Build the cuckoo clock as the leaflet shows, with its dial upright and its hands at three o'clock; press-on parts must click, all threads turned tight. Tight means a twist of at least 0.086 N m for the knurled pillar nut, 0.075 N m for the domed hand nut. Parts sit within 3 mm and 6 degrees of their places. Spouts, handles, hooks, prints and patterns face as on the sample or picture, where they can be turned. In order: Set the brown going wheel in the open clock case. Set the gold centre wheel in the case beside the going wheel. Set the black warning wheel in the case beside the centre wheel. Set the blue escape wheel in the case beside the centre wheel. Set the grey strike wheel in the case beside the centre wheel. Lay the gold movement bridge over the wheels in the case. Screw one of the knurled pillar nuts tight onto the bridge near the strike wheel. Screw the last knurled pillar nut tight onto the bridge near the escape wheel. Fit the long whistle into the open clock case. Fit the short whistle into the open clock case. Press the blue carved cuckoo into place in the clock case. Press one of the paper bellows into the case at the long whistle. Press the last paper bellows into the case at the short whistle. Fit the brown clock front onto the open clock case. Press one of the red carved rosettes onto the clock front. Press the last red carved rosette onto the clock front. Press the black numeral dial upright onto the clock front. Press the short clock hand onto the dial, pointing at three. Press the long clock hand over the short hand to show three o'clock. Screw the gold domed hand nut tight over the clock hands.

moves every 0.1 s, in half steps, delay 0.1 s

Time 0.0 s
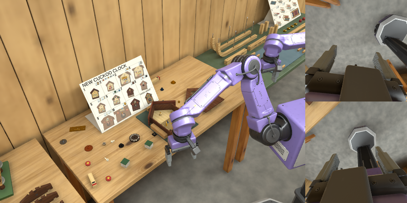C540 R630726543500600500595500531094e713675550 L519735434500600500595500531094e583662485

hold
B500500502
B500500508
B500500518
B500500528
L500500497 B500500537
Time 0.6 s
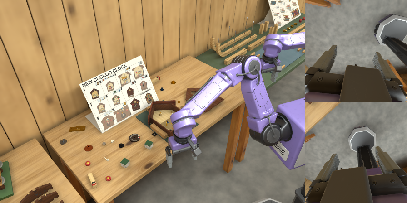C540 R628726542500600500594500533094e712675550 L520735431500600500594500533094e583662483

B500500545
R499500499 L500500497 B500500553
L500500497 B500500560
B500500566
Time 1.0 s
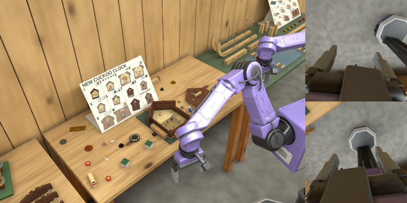C540 R619726536500600500590500544094e701675555 L525735413500600500590500544094e581662473

L500500497 B500500572
B500500577
L503500497 B500500582
B500500585
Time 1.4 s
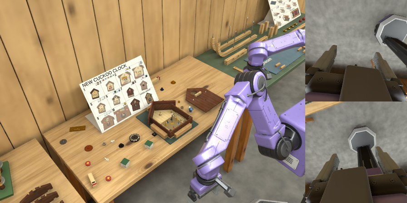C540 R606726524500600500579500561094e682675559 L537735385500600500579500561094e581662455

B500500587
R500500497 B500500589
B500500589
B500500589
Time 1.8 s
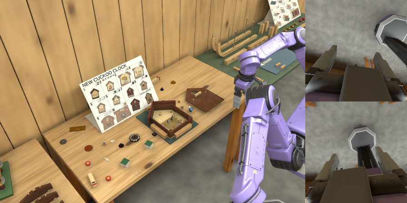C540 R593726507500600500563500578094e659675559 L560735355500600500563500578094e586662433

B500500587
B500500585
R501498501 B500500582
B500500577
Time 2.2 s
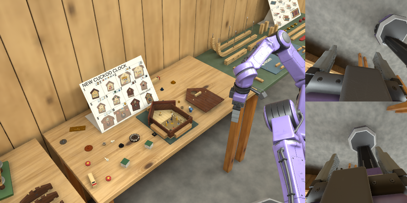C540 R584726486500600500542500591094e636675552 L590735331500600500542500591094e595662413

B500500572
B500500565
R500500503 L499498501 B500500559
B500500551
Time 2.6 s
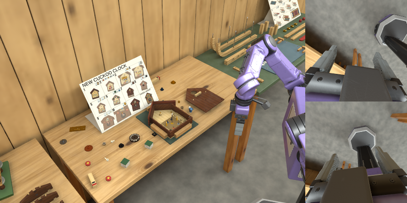C540 R581726468500600500522500598094e618675543 L619735317500600500522500597094e607662399

B500500543
L499500501 B500500535
B500500526
R500500503 L497500503 B500500517
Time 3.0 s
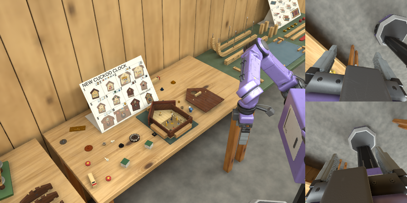C540 R582726457500600500510500600094e608675536 L637735312500600500510500600094e616662391

hold
B504500502
B512500499
B523500499
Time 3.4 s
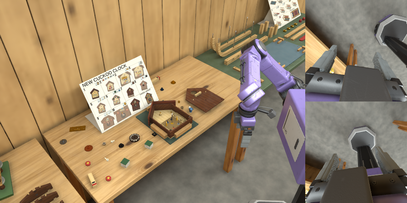C540 R582726454500600500506500600094e606675534 L642735311500600500507500600094e618662390

L492500500 B533500499
B543500499
B551500499
B558500499
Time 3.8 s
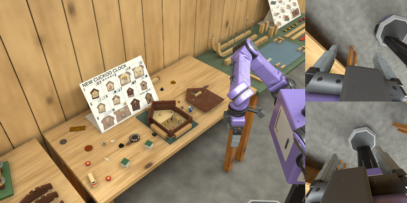C540 R570726455500600500507500600094e594675535 L630735312500600500507500600094e606662391

B564500499
B569500499
B572500498
B574500498
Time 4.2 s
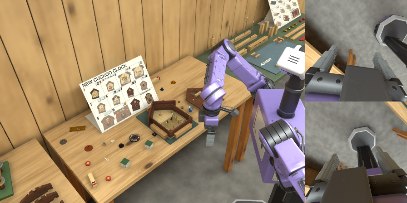C540 R545726457500600500507500600094e569675537 L604735314500600500507500600094e580662392

B575500498
B574500499
B571500499
B567500499
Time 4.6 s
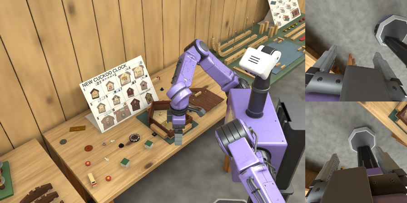C540 R514726460500600500507500600094e540675540 L573735316500600500507500600094e550662395

B562500499
B556500499
B548500499
B539500499
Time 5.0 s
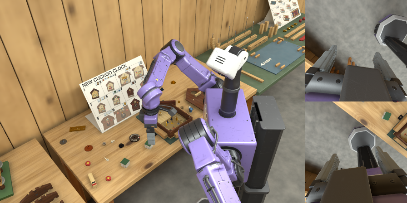C540 R489726462500600500508500600094e514675542 L547735318500600500508500600094e524662397

B530500499
B520500500
hold
B502500496
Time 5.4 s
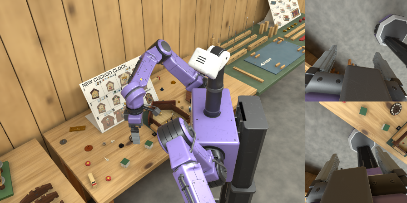C540 R475726463500600500508500600094e501675543 L533735319500600500508500600094e511662398

B501500487
B502500474
R496502504 B503500462
L493500504 B504500450
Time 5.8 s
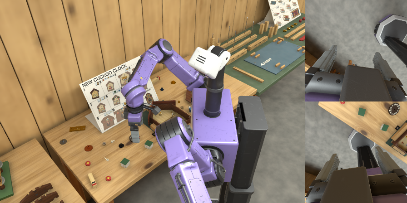C540 R476726465500600500511500599094e503675545 L529735320500600500511500599094e508662400

L496498504 B506500441
B506500433
R503498503 L499498501 B506499426
B507499420
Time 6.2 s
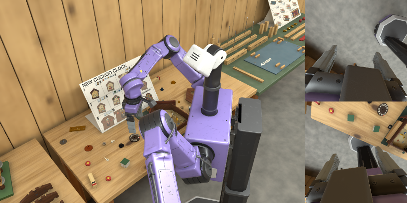C540 R473726480500600500526500596094e513675554 L503735328500600500526500596094e496662410

B508499417
R500500503 B508499416
L500500503 B507499416
B507499417
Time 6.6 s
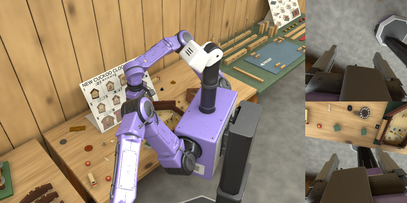C540 R475726502500600500548500588094e531675564 L469735347500600500548500588094e481662428

B507499421
B506499427
B505499434
B505499443
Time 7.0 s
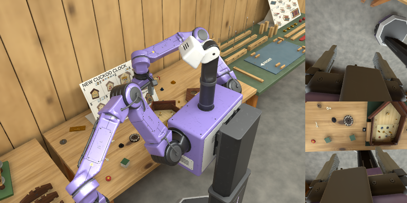C540 R482726522500600500566500575094e550675570 L441735372500600500566500575094e471662448

B504500453
R500500497 L502500496 B503500464
B502500475
B501500487
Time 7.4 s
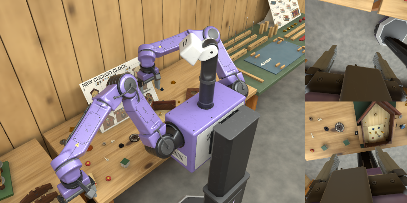C540 R488726533500600500576500565094e562675571 L427735390500600500576500565094e467662462

L502500496
hold
hold
R500500500
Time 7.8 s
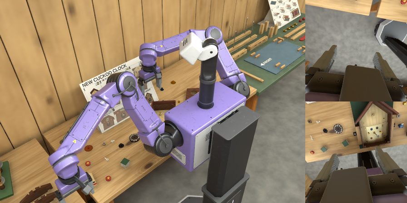C540 R489726534500600500577500563094e564675571 L425735393500600500577500563094e466662464

hold
hold
hold
R506510519500506500460 L496508520500500500460
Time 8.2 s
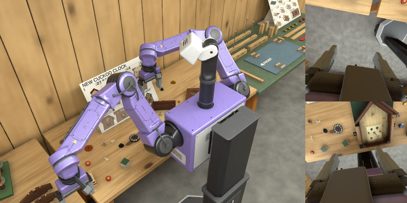C540 R489726534500600500577500564094e564675571 L425735393500600500577500563094e467662464

R514522542500512500460 L493520542500500500460
R524538576500520500461 L485534574500500500469
R530552603500528500500 L479544601e513516567
R535560620500532500500 L476552621e516520578
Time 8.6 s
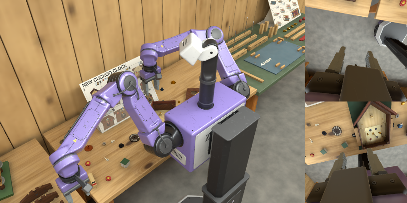C540 R490728538500600500580500560052e567676574 L424737397500600500577500563049e467662467

R538566629500536500500 L476556629e520524583
R541568632500536500500 L474560634e523526580
R541568632500536500500 L474562634e527528576
R544568632500536500500 L474562634e527528570
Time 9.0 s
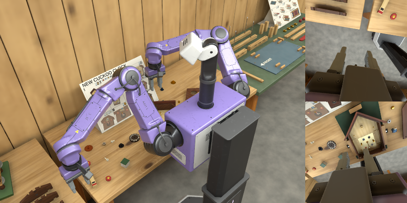C540 R495738557499600500589501545038e576681583 L420745415500600500577500563049e470665479

R542568633501538499500 L475562635e527530565
R542568633501538499500 L473562635e526530560
R542570633501538499500 L473562635e525532556
R542570633501538499500 L473562635
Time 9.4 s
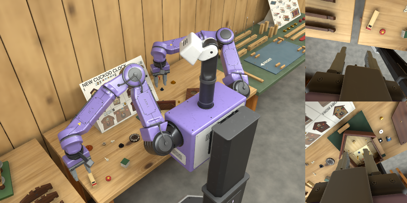C540 R502748577500600500596500527038e585688589 L417755436500600499577500563049e474670489

R541570632500536500500 L473562635e523516531
R541570632500536500500 L474562636e518498508
R542568633500538500500 L474560636e508486488
R541570632501538499500 L471560636e495482477
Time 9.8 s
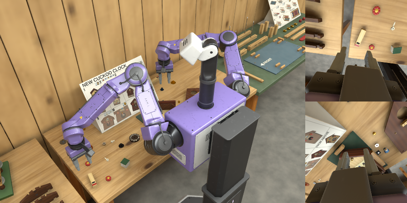C540 R508759597500600499600500508038e591694593 L413764456500600499577500564049e477674496

R541570632501538499500 L470558638e484488477
R539574630503536500500 L468558639e478504494
R539576630503536500500 L468558639e472516505
R539576630501536501500 L471560639e468528516
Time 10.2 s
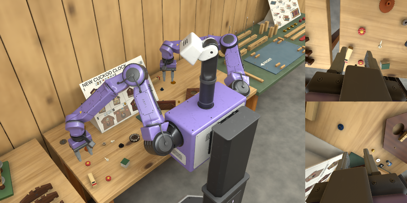C540 R514769617500600499599500488038e594700596 L409773476501600499577500564049e476672493

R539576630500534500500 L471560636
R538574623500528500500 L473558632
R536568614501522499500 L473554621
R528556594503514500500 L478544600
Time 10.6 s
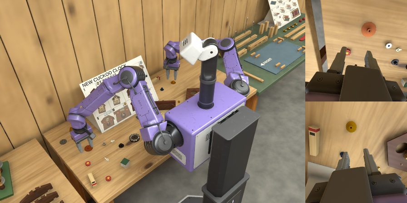C540 R520781636500600499596500471038e592707598 L404783496500600499577500563049e472677497

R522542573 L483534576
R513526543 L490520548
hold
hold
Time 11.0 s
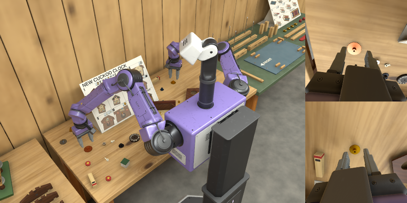C540 R524789649500600500594500465038e588713599 L402789510500600499577500564049e469684501

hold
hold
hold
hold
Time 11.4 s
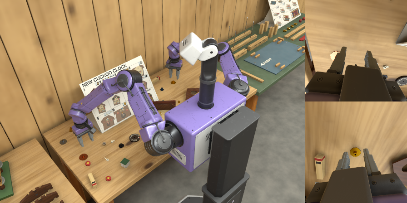C540 R524789650500600500594500465038e588714599 L401789511500600500577500563049e468684501

L499498496500498500500
L495498480500490500500
L493496460500480500500e496496496
L485496432500464500500e489494488
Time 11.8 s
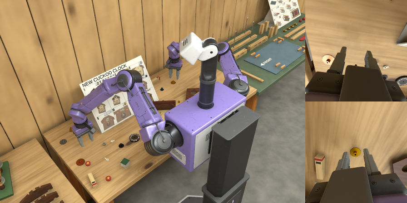C540 R524789650500600500594500465038e588714599 L401789510500600500577500564049e468684501

L482496410500454500500e484492482
R500500500 L478498397500446500500e475492477
L480500396500446500500e473494476
L483502412500458500500
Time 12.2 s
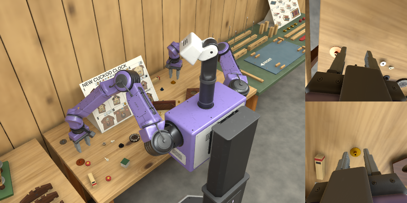C540 R524789650500600500594500465038e588714599 L399789499500600500562500578049e466683499

L487502433500470500500
L493502457
hold
hold
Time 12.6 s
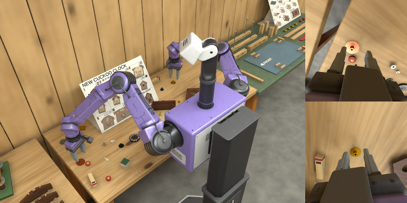C540 R524789650500600500594500465038e588714599 L396789487500600500546499589049e462682496

hold
hold
L499514496499500501478
L499528493
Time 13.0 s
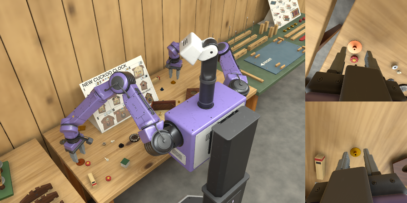C540 R524789650500600500594500465038e588714599 L396789486500600500545500590049e462682495

L499540493
L500542494
L500534497
L500522497
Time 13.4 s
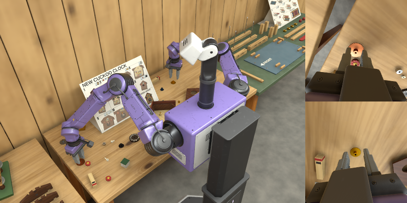C540 R524789650500600500594500465038e588714599 L396794485500600500545500590027e460684496

L500510500
hold
hold
L500500500500500500473
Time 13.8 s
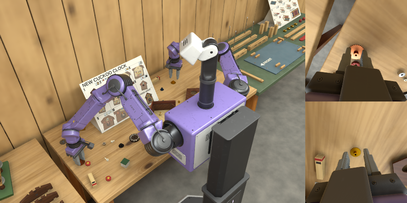C540 R524789650500600500594500465038e588714599 L396796485500600500545500589027e458686496

hold
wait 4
Le496494493
Le488482473
Le479472451
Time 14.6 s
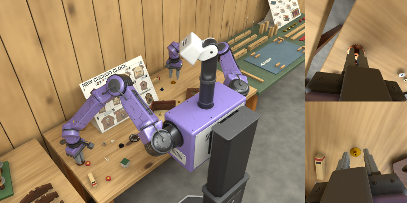C540 R524789650500600500594500465038e588714599 L396796485500600500545501589011e458686495

Le473466435
Le470466430
L500500500e471470428
Le474476437
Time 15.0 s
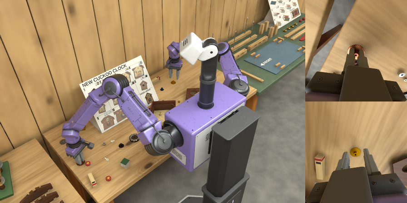C540 R524789650500600500594500465038e588714599 L396796485500600499545501590011e455681488

hold
hold
hold
hold
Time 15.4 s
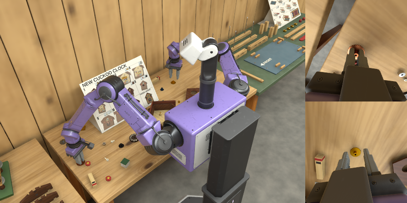C540 R524789650500600500594500465038e588714599 L396796485500600500545500589011e452678480

hold
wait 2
L503500497499500499500e495498486
L506502495499500496500e487496468
L510504490497500494500e478494447
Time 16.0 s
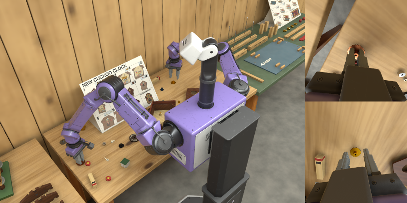C540 R524789650500600500594500465038e588714599 L396796485500600500545501589011e452678480

L510504490497498494500e471494431
Le469496417
L501504499500500500500e466500411
L494502505e469504414
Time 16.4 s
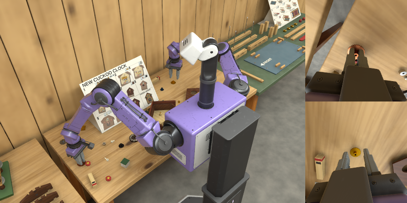C540 R524789650500600500594500465038e588714599 L398796484502600498544501590011e448677471

L490500510503502506500e474506426
L488500511e482508446
hold
hold
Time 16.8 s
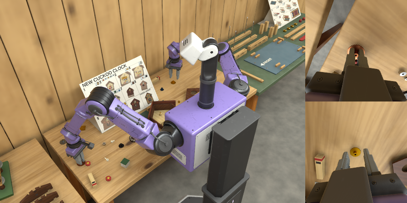C540 R524789650500600500594500465038e588714599 L397796485501600499545501589011e444678459

L499500501501500501500
hold
hold
hold
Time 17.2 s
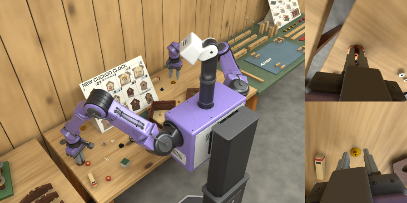C540 R524789650500600500594500465038e588714599 L396796485500600499545501589011e444678457

Le496502490
Le490508469
Le482516446
Le478524427
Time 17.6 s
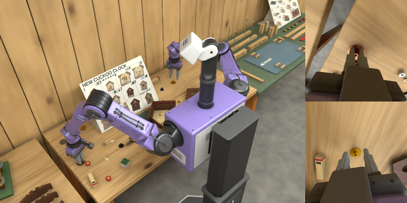C540 R524789650500600500594500465038e588714599 L396796485500600499545501589011e443678456

Le476530419
Le476538416
L500500500e476546413
Le478556411
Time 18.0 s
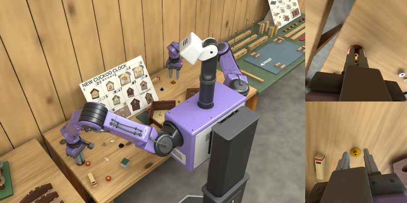C540 R524789650500600500594500465038e588714599 L396796485500600499545501589011e440682445

Le479564413
Le480574414
Le483582417
Le486590423
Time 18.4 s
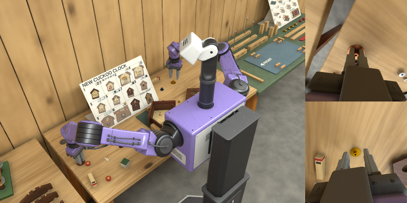C540 R524789650500600500594500465038e588714599 L396796485500600500545500589011e436691431

Le488598429
Le492602436
Le495604447
Le499598458
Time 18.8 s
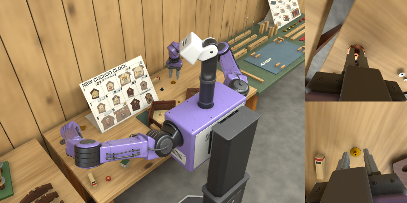C540 R524789650500600500594500465038e588714599 L396796485500600500545500589011e434705420

Le503586465
Le502568476
Le502552485
L499486499
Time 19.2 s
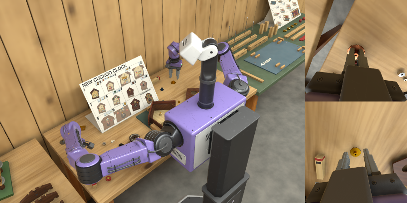C540 R524789650500600500594500465038e588714599 L396796485500600500545500589011e434718414

L499464499
L510444505
L527436511500504500500
L554438523500508500500
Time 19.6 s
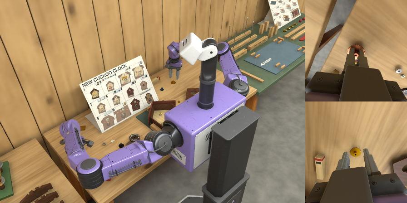C540 R524789650500600500594500465038e588714599 L396791485499600500545500589011e435723412

L585442538500514500500
L610448551499518499500
L628456555499520499500
L637460559499522499500e488466525
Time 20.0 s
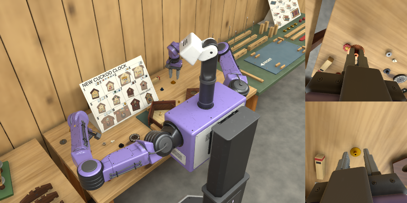C540 R524789650500600500594500465038e588714599 L408783491499600500551501586011e436723411

L641462560500522497500e486456532
L641464560501522499500
L642464562501524499500
L642464562501524499500
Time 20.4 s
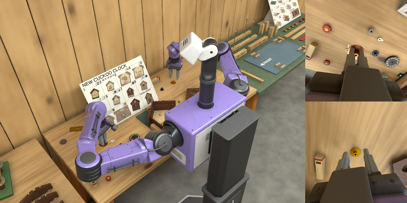C540 R524789650500600500594500465038e588714599 L429777500499600500560501580011e434717415

L644464563500524497500
L642464562500522497500
L642464562500522497500
L642464562500522497500
